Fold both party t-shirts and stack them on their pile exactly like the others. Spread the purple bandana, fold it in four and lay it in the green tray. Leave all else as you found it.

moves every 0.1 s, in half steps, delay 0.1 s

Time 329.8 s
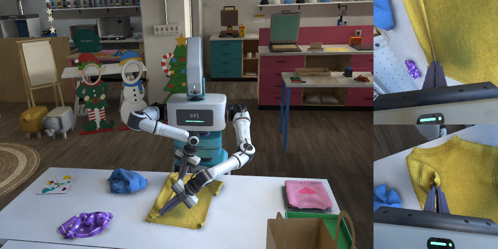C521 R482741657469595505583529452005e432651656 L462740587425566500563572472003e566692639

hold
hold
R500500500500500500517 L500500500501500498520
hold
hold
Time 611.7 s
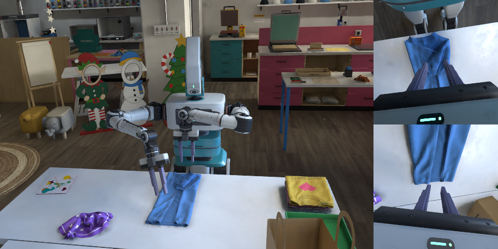C521 R465716587520588457593470480031e401653671 L493714664500600496599500485049e563653638

hold
R497500500501502498500 L501502496502504501497
R493500499504508495500 L500504490502508501497
R490500497505512494500 L502508481503514500500
R485500496509518492500 L503512474503520500500
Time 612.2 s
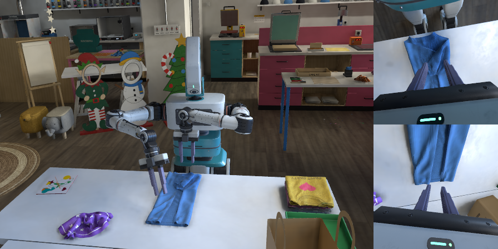C521 R464716587520588458592468478031e400653671 L493715663499600497598500482049e564654638

R482500494510522490504 L503516470502524501486
R481500492511524489500 L503518467502528501500
R479500491513526487506 L502518468502528501492
R481500492513526487500 L502520468502528501500
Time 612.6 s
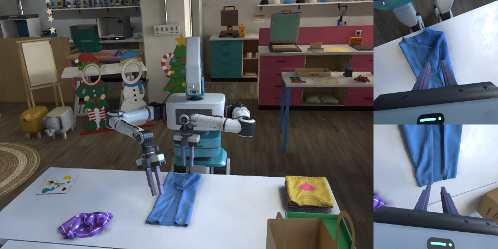C521 R461716586520590461585464461035e400654671 L494718657499600500594501465032e567658637

R482500494513526487500 L502520471503530500492
R485500493511526486500 L504520475503530500500
R488502493511526489504 L503522477502528501500
R488502493513528490500 L503524480502526501500
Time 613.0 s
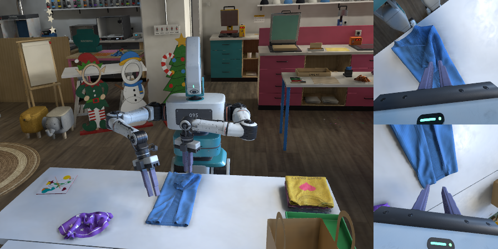C521 R457716584523591465571460442037e401655671 L494722650499600502583502445016e569662637

R491502493513526490503 L502524481500522503500
R491502493515526491500 L504524482500518503500
R491504493515526491500 L504526482502518501497
R493506492516526490500 L502526484502518501500
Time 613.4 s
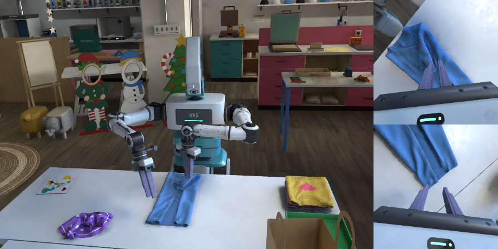C521 R454716583523593470554462424044e403656669 L495728646498600503572504431016e571666637

R493506492516526490504 L501526486500518503500
R494506495515526491500 L503526487502518504500
R495506493515526491500 L502526491503516502500
R496506492515528491500e520500488 L501524496502516501500
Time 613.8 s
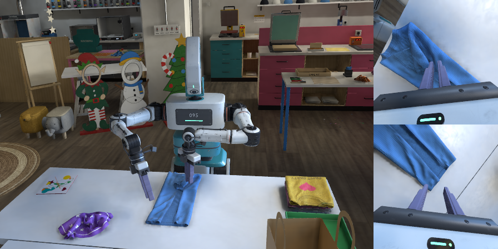C521 R453718581525594477534469411048e407657666 L495734643497600505562506421013e573669637

R498506493513528493504e520498488 L500522500499512502500
R497506495515526494500 L500520500e500504500
R498506493515526494500 L500520500
R498506493515528494500 L500518500
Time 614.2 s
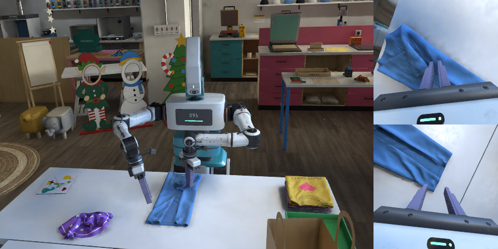C521 R452719580527595482513478403052e411658664 L496739642496600506555507417013e573672638

R499506494514526495503 L500518500
R502506494512522497500 L500516500
R501506496512520497500 L500512500
R500504497510516497500 L500508500
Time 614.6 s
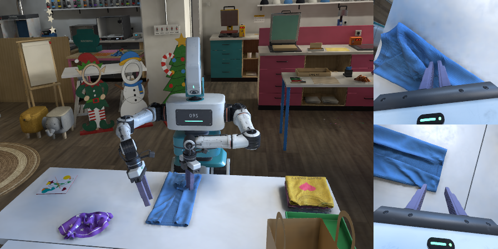C521 R452720578528595487493489401055e417659661 L496743642496600506555507417013e573674638

R500502497504508498500 L500506500
hold
R500502500500500500500
hold
R500500500
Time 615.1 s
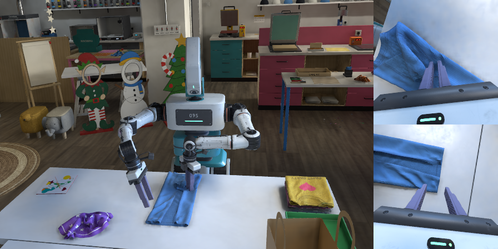C521 R452721578528595489485493401055e420660659 L496744642496600506555507417013e573674638

L498504503500500500523
L495504506
L494502511502500501535
L493502512
L493502512501500498522
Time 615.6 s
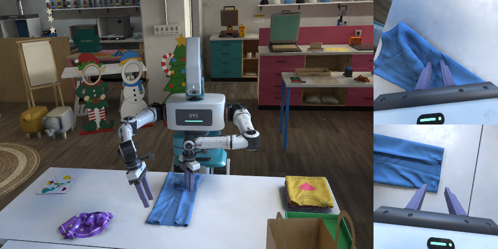C521 R452721578528595489485493401055e420660659 L495743643496600506555507417037e573674638

L493504512
L494504511500500500511
L492502514
L493502512502500501512
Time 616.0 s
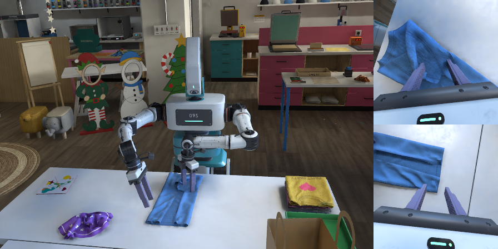C521 R452721578528595489485493401055e420659659 L493743646496600506555507417070e571674638

L493502512
L493504512500500500511
L492502514
L493502512503500500512
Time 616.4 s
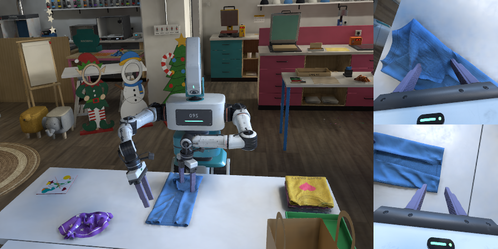C521 R452721578528595489485493401055e420660659 L492743648496600505555506417093e569674638

L493502512
L493502512502500501511
L492502514
L493502512502500501511
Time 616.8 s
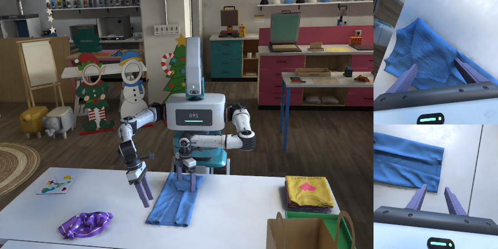C521 R452721578528595489485493401055e420660659 L490743651496600505555506417116e567674637

L493502512
L493502512
L492502514
L493502509
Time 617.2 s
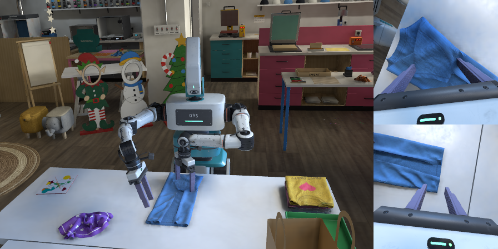C521 R452721578528595489485493401055e420660659 L489743653496600505555506417127e565674638

L496502505
hold
hold
L500504503498500499500
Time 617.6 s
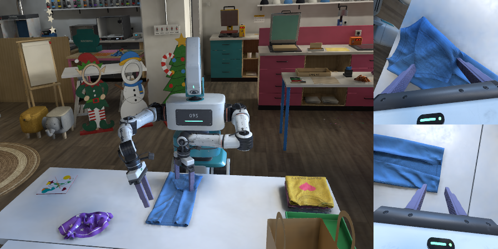C521 R452721578528595489485493401055e420660659 L488743654496600505555506417127e564675638

L500506503497500498500
L499506507497500498500
L501506511497500498500
L502504514
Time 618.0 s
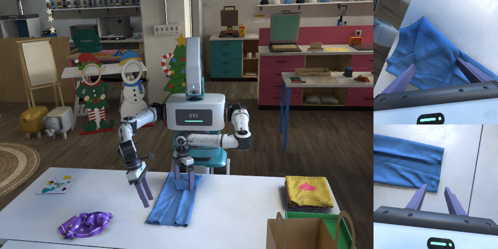C521 R452721578528595489485493401055e420659659 L488743655498600502555503417127e563674638

L502504517
L502504520
L504502521
L505502519
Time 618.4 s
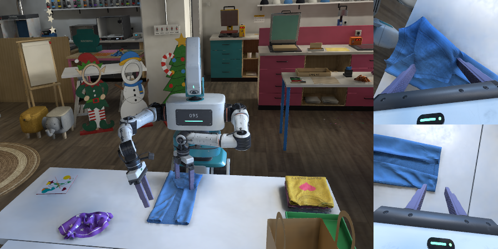C521 R452721578528595489485493401055e420660659 L488744658499600501555502417127e562674638

L504502518
L502504517
L502504517501500498500
L502502514
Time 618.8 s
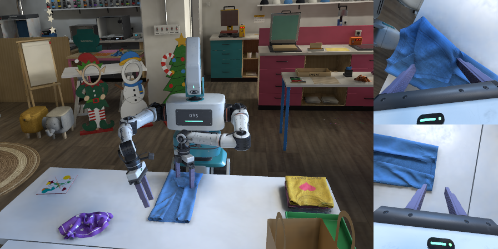C521 R452721578528595489485493401055e420660659 L489744661499600501555502417127e562675638

L501502511
hold
hold
hold
R502502501 L500488503
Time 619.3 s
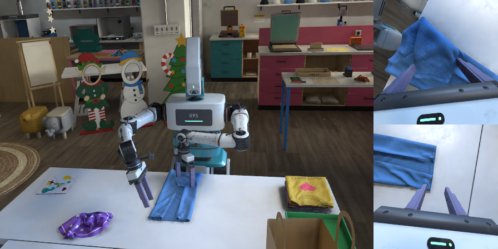C521 R452721578528595489485493401055e420660659 L489744663499600501555501417127e561675638

R502502504500500500497 L500470503502500501497
R502502507 L500456500502496501500
R504502508 L501450498502488501492e501468498
R505504507 L502454494500480503500
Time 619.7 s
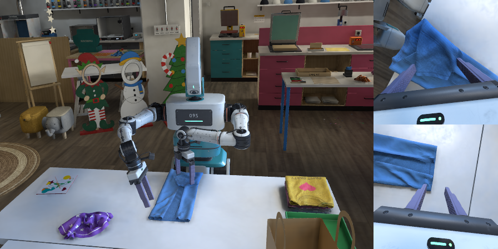C521 R452721579528595489485493401055e419660660 L489738663499600502556502417124e561672637

R503504505 L501460488499472504494
R501504506 L504466482501468506500
R501502506 L506468479502468504493
R502502504503500500500 L508472476500468503500
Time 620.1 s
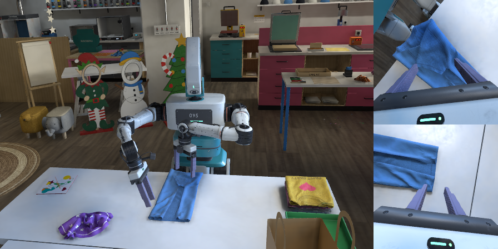C521 R453722580528595489485493401052e417660661 L489729661495600501571505430113e564667637

R502502504 L508474471499468504494
R502502504 L509476466501468506500
R500500503 L507480465501468506494
R502500504 L508484463500470503500
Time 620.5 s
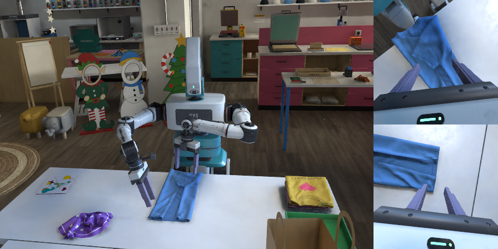C521 R453722581528595490485494401052e417660661 L491723654491600500586508450100e570664637

R502502504 L510484462500470503493
R500502503e497494500 L510486462501468506500
R502502504e498494499 L508490461501468506494
Re498498499 L507494462499468504500
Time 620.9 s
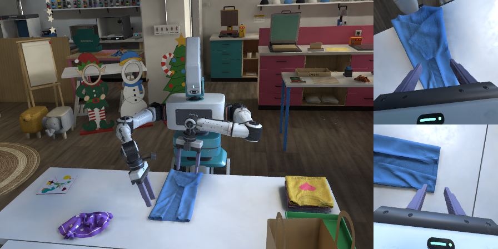C521 R454723582528595490485494401052e416659661 L493719646488599498595511472087e575663637

R502502504501500498497 L506496464499468504496
R502502504 L506498464502470504500
R502502504502500501500 L504502465506470505497
R502502504 L503502464508468503500
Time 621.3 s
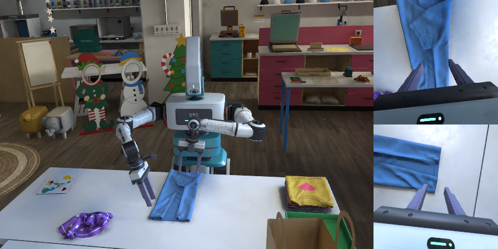C521 R454723583529595491485495401052e415659662 L494718638485599496599515496077e579663638

R502502504 L503500464508468503496
R499502504501500498500 L501498463508470503500
R502502504 L501500460506470505496
R502500504503500500500 L501500460506470505500
